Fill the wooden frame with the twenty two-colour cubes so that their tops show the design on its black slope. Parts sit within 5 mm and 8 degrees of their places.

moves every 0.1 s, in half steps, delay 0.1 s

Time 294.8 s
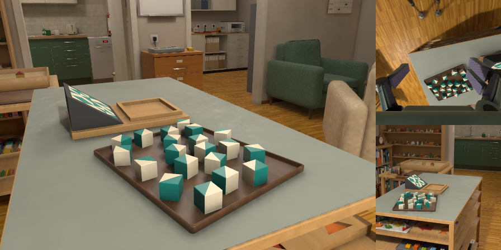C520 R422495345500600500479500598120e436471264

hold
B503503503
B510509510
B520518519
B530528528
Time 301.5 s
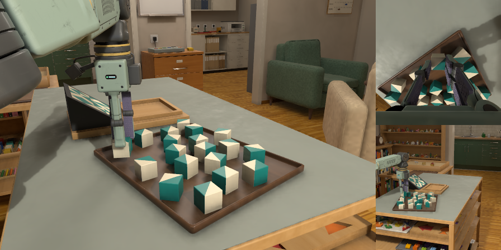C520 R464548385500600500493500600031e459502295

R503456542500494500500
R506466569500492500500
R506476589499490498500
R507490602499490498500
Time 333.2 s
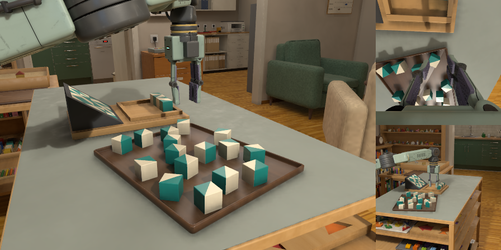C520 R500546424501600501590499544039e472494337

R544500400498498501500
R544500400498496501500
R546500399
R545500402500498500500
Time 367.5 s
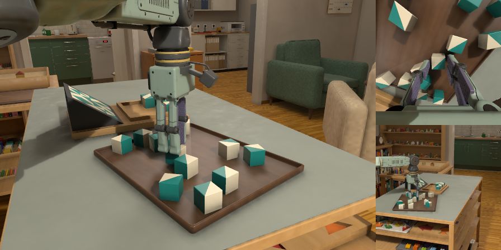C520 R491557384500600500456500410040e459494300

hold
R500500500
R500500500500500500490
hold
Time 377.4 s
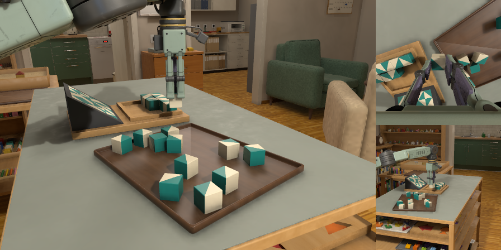C520 R487541438500600500515500401031e471490352

R449500579500476500500
R453502573502476499500
R461506561502478499500
R469510548502480499500
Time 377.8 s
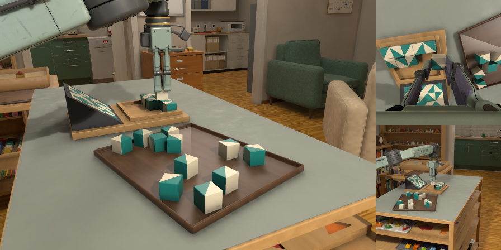C520 R477541454500600500531500405031e469490366

R478510534500484500500
R487506521500490500500
R493506509
R499510503
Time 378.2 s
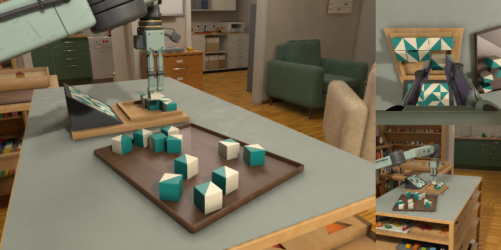C520 R473543460500600500540500409031e468492371

R500510500
R500506500
hold
hold
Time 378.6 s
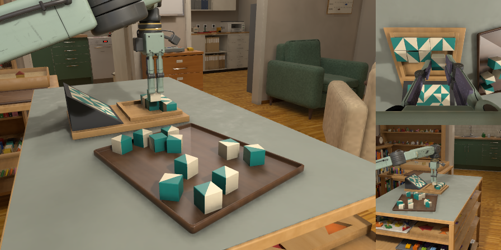C520 R473544461500600500540500409031e469492371

R500512500
R501524502
R503528507
R506524513
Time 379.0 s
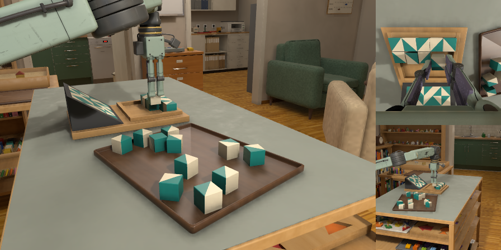C520 R473548461500600500540500408031e469494371

R504520509
R502518504
R500512500
R500508500500500500510
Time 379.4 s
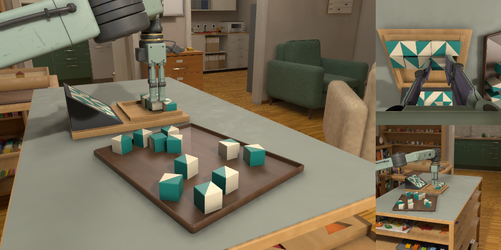C520 R473552462500600500540500408031e469496372

R500504500500500500508
hold
hold
hold
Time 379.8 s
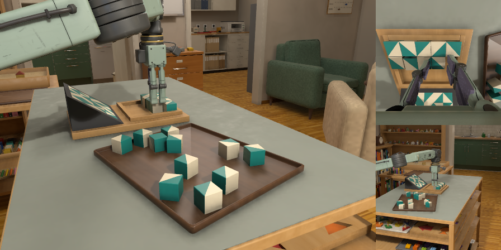C520 R474552462500600500540500408039e469496372

hold
R500484500
R502470499500498500500
R506468489500488500500
R516478476500476500500
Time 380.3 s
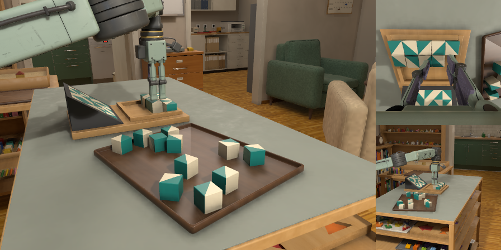C520 R474547461500600500545500411039e469494372

R526486460500466500500
R532490449500464500500
R537496440500462500500
R540498437500460500500
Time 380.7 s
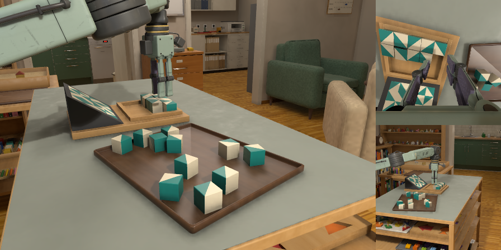C520 R481546450500600500567500426039e471494362

R541500434500460500500
R539500435500462500500
R539502435498462501500
R539502435498462501500
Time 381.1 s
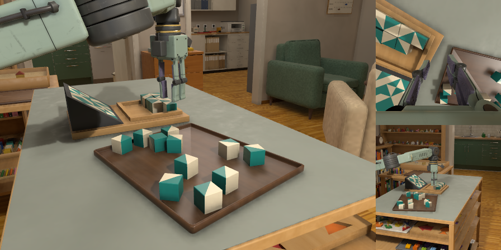C520 R488546439500600501583500444039e473496350

R541500434500460500500
R539498435500460500500e503516446
R539500435500462500500
R540502437498462501500
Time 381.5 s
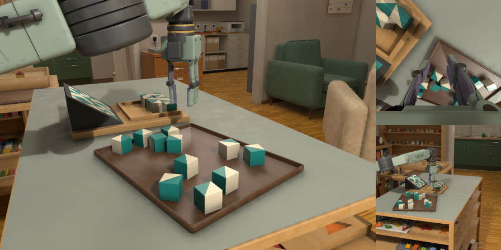C520 R497546423500600501596500472039e474499338

R542500436500462500500
R541500434500460500500
R539500435500462500500
R540502437497462499500
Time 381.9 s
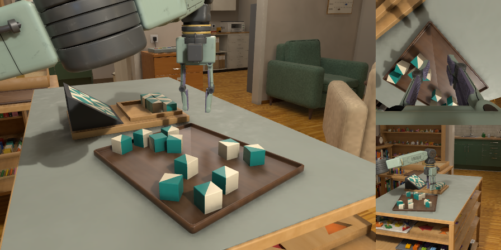C520 R505546412500600501600500496039e473501328

R540508437497462499500
R538516438500462500500
R537522440500460500500
R534524444500462500500
